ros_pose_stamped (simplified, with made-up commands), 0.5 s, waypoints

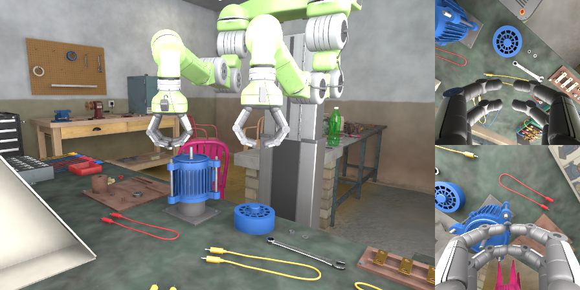R 583 -17 210, -6 -6 -100, 68 -74 0, 6, tips 19 -10 131, 18 12 132, -18 6 129, -18 -6 129. L 527 231 231, 7 4 -100, -57 82 0, 16, tips 18 16 130, 18 -16 131, -18 -15 130, -18 15 131. Base. Camera 1076 573 356, -75 -64 -18, -65 76 1
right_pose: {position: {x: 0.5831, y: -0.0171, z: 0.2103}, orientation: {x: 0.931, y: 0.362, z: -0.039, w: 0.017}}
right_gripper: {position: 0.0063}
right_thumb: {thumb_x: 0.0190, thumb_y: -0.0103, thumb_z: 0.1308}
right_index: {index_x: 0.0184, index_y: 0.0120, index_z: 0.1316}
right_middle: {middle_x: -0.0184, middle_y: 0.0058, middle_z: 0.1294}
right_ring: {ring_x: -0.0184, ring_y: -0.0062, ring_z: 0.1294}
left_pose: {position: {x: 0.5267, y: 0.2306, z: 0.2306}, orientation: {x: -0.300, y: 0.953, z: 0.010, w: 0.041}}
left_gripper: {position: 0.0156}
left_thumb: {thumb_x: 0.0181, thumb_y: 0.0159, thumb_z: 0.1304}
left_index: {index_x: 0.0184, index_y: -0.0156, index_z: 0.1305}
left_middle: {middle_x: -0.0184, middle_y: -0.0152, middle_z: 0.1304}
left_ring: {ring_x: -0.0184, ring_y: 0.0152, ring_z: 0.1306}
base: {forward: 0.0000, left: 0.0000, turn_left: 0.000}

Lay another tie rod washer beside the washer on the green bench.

right_pose: {position: {x: 0.4886, y: -0.1689, z: 0.2177}, orientation: {x: 0.983, y: 0.181, z: -0.044, w: 0.009}}
right_gripper: {position: 0.0000}
right_thumb: {thumb_x: 0.0189, thumb_y: -0.0049, thumb_z: 0.1274}
right_index: {index_x: 0.0174, index_y: 0.0049, index_z: 0.1276}
right_middle: {middle_x: -0.0184, middle_y: 0.0019, middle_z: 0.1274}
right_ring: {ring_x: -0.0184, ring_y: -0.0019, ring_z: 0.1266}
left_pose: {position: {x: 0.5922, y: 0.0633, z: 0.2303}, orientation: {x: -0.301, y: 0.953, z: 0.011, w: 0.041}}
left_thumb: {thumb_x: 0.0181, thumb_y: 0.0151, thumb_z: 0.1305}
left_index: {index_x: 0.0184, index_y: -0.0156, index_z: 0.1306}
left_middle: {middle_x: -0.0184, middle_y: -0.0151, middle_z: 0.1301}
left_ring: {ring_x: -0.0184, ring_y: 0.0154, ring_z: 0.1307}
base: {forward: 0.0001, left: 0.0000, turn_left: 0.000}
